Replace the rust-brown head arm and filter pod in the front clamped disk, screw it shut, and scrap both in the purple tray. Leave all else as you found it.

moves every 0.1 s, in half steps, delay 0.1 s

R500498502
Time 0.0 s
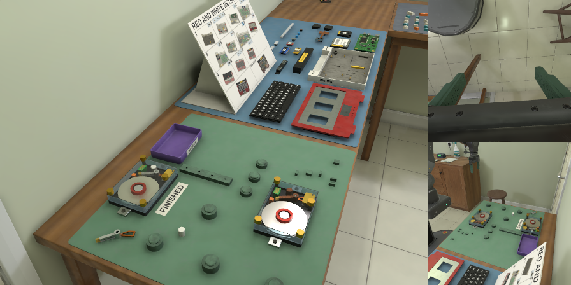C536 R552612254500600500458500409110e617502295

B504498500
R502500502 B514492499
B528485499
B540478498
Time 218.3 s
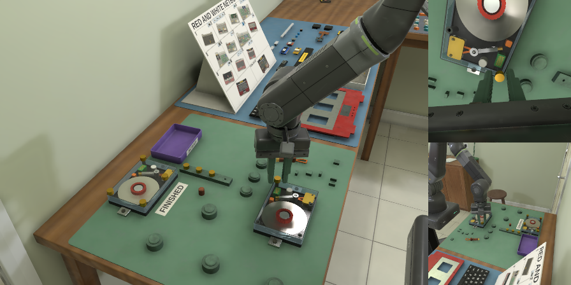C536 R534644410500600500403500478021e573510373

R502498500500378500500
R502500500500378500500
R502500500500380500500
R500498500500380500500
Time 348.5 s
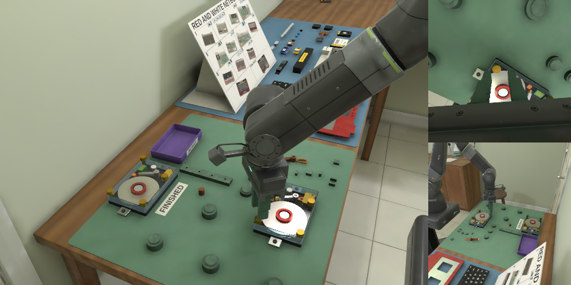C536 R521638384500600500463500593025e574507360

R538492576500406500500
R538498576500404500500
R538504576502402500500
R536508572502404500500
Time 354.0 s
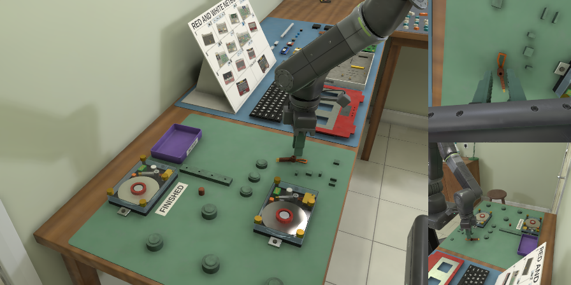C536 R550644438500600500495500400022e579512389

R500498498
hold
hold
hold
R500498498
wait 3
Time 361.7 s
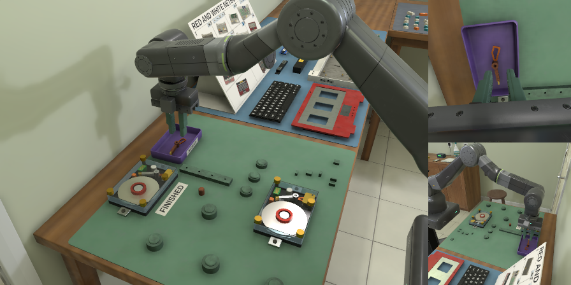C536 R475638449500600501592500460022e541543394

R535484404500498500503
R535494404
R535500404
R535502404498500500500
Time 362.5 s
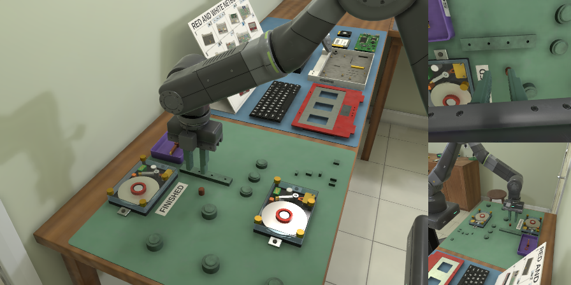C536 R489640411500600501592500461025e551524373

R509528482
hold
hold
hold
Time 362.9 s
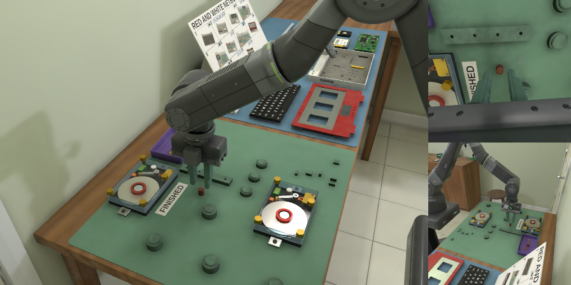C536 R490644409500600500592500462025e550525373

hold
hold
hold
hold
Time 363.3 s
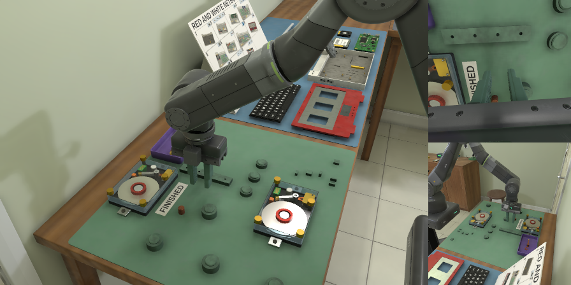C536 R490644409500600500592500462025e550524373

hold
hold
R502486502500500500540
R504468508500500500540
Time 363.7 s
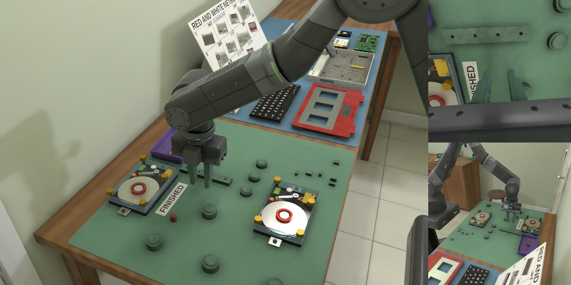C536 R490644409500600500592500462025e550524373

R509438518500500500540
R513416523500500500540
R515402527500500500540
R513406527500500500540
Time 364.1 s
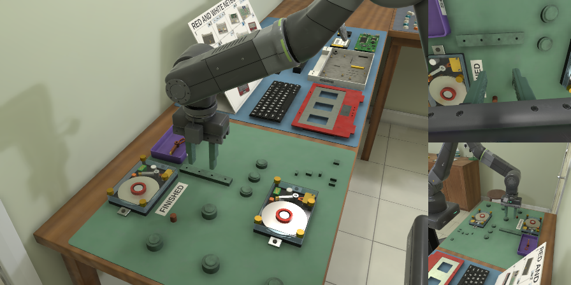C536 R492627413500600500592500462061e558518373

R511430521500500500540
R507456512500500500530
R504480504
hold
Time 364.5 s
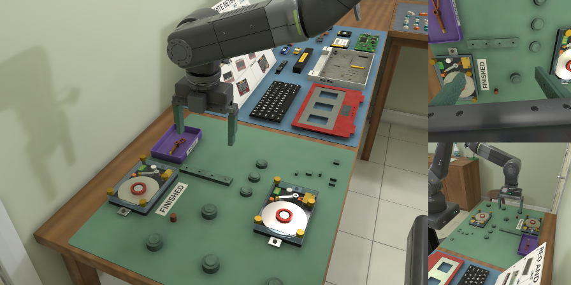C536 R493616417500600500592500462110e563515373

R502500500
hold
R500500498502500500460
R496506490500500500460
R491516480500500500460
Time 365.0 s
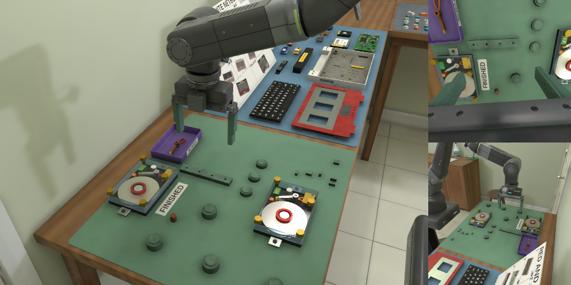C536 R493617416500600500592500462110e563515373

R480532465
R470546449500500500460
R465552444500500500460
R465554444500500500460
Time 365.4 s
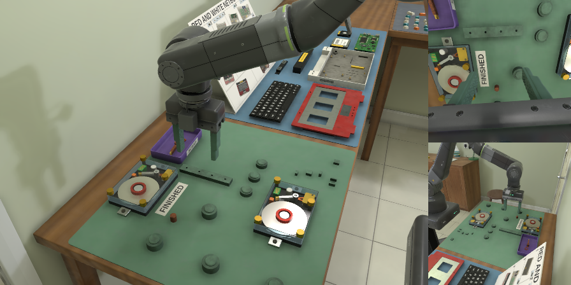C536 R487626407500600500592500462070e556519370

R467554444500500500460
R467552442500500502460
R467540442
R467530446
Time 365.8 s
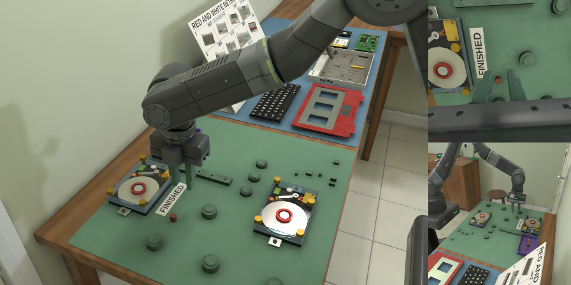C536 R480636396500600500592500462024e550523366

R476534459
R485538475
R495526488
R500508498
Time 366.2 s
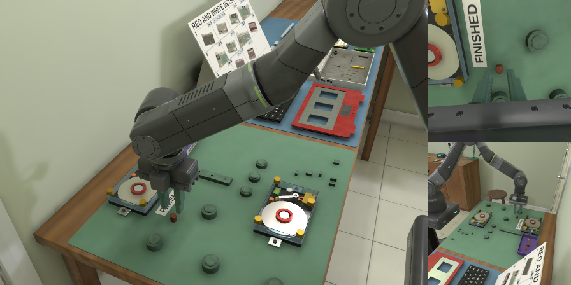C536 R475644388500600500592500462024e544528362

hold
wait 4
R502498502
hold
hold
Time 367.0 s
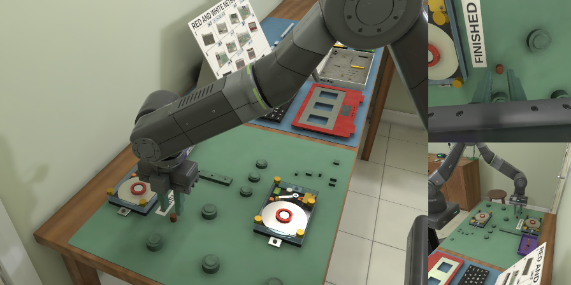C536 R475644389500600500592500462024e544528362

hold
R502506500500502500500
R502514500500504500500
R500520500500504500500
R500520500
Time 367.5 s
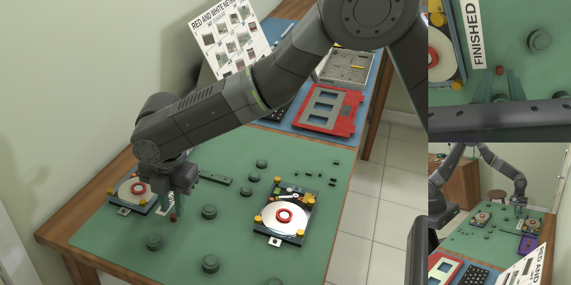C536 R475646389500600500592500460024e543529362

R502516500
R502510500500500500476
R502504500500498500500
R502500500500496500500
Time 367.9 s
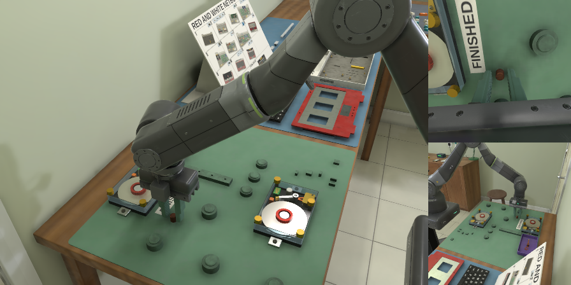C536 R475649389500600500591500459024e541531363

R502498500500496500500
hold
hold
hold
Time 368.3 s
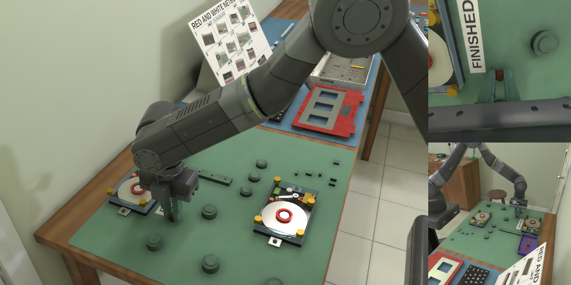C536 R475650389500600500592500462012e541531363

hold
R502492500
R502482500
R502472500
R502466504
R503456516
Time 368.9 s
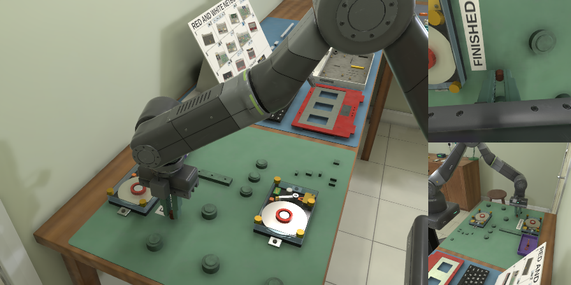C536 R475646389500600500592500462012e542529362

R504450534
R503458566
R503468594
R505482610
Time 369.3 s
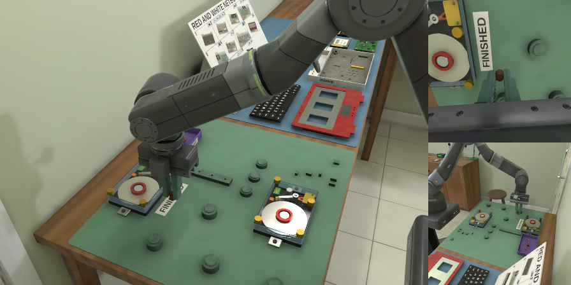C536 R475637399500600500592500462012e546527369

R505490610
R505498608
R505498608
R505500608
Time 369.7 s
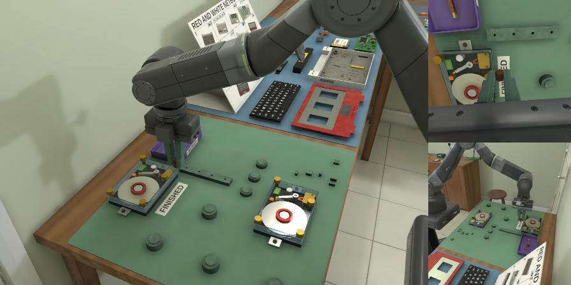C536 R476635419500600500592500462012e545531378

R503498608
R503500608
R505502608
R505508608
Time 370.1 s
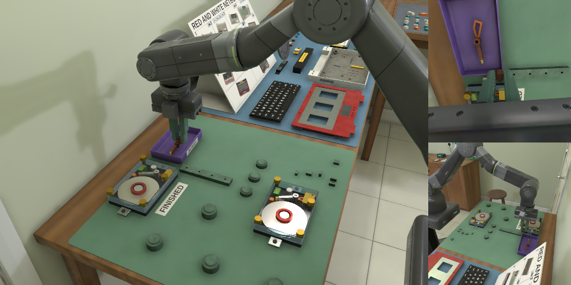C536 R476635443500600500592500462012e543539390

R503514604
R504524578
R502528548
R501518520
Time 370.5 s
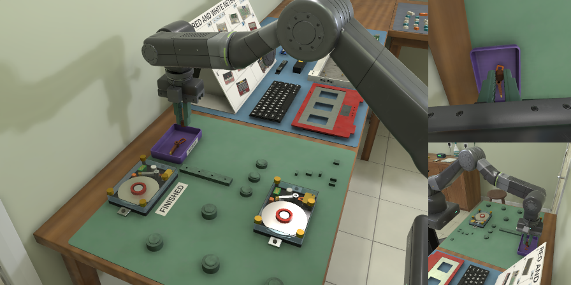C536 R477639464500600499592500461012e541551403

hold
hold
hold
hold
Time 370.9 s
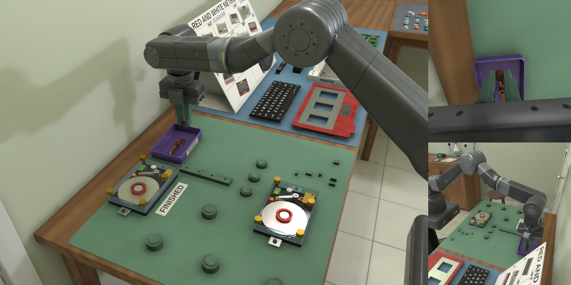C536 R477641467500600500592500462012e540554405

hold
R500498496
hold
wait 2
R500504496
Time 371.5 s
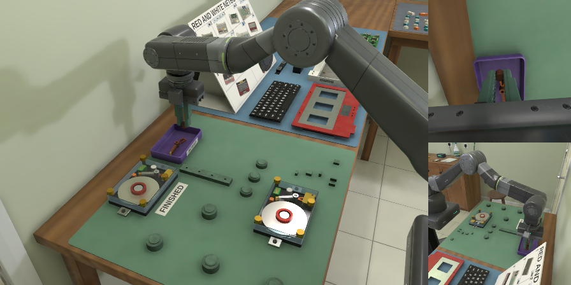C536 R477641466500600500592500462012e540554404

R500514494
R500522496
R502524498
R502522498
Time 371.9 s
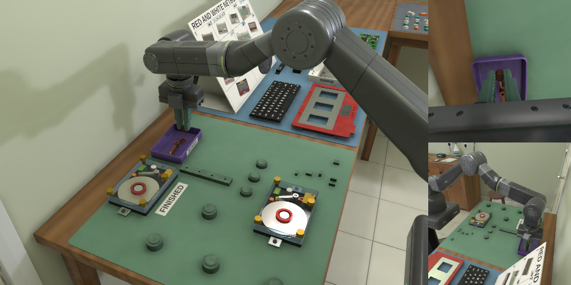C536 R476644466500600500592500462012e539555404

R502518498
R502512498
R502506498500500500510
hold
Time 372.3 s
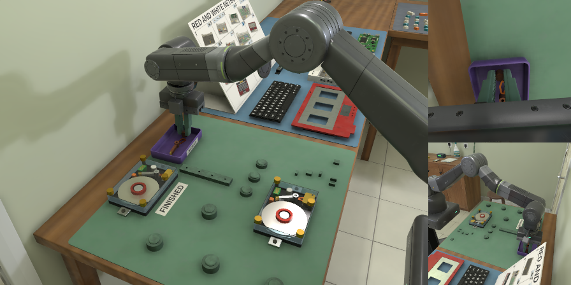C536 R477648466500600500592500462012e539556405

R500500500
hold
hold
hold
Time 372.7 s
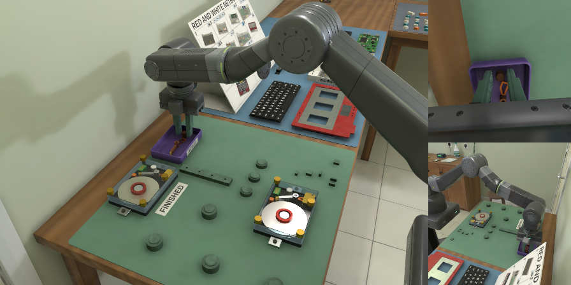C536 R476649466500600500592500462022e538557405

hold
R502498498
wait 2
R502488498
R502478498
R502468498
R502464498500500500538
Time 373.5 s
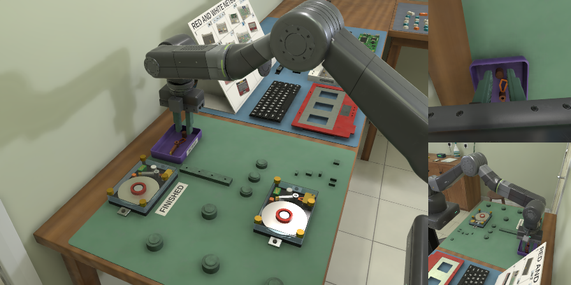C536 R477646466500600500592500462022e539556405

R510464496
R521464489
R541450480
R557432473
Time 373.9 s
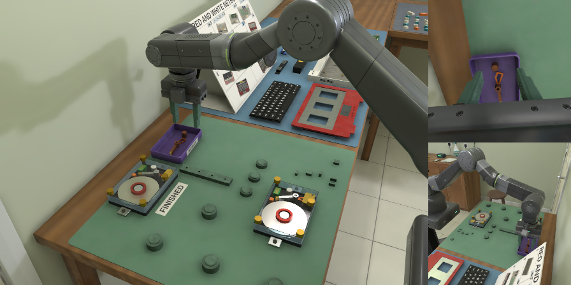C536 R481637464500600500592500462060e543547402

R565420469
R565420469
R563420469
R561424469
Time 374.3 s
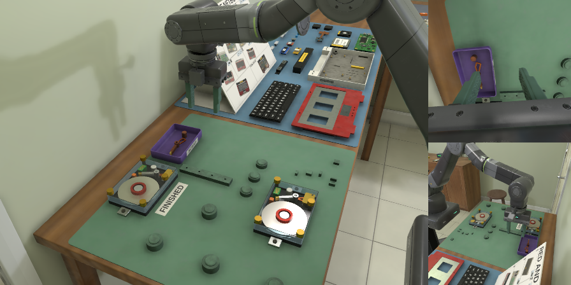C536 R493622458500600500592500461060e553533397

R547442476
R531464484
R514484493
hold
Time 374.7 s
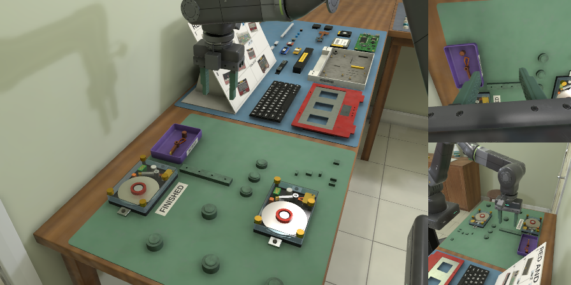C536 R501612454500600500592500462060e562522391

hold
hold
hold
hold
